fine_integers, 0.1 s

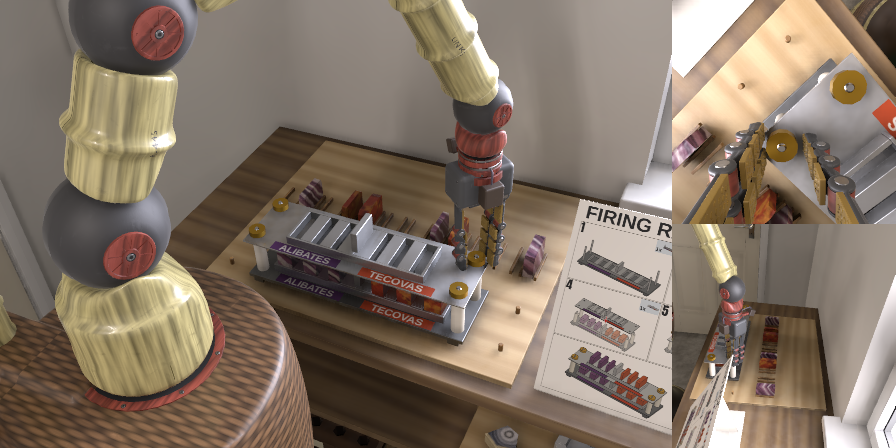R 506 -261 129, 0 0 -100, -73 68 0, 37. Base. Camera -388 -516 956, 67 38 -63, 44 -90 -8
50568,-26122,12876,12501,-28809,58,3682,0,0,0

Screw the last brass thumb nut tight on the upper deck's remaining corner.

50607,-26127,12853,12484,-28816,55,3884,17,-6,-1
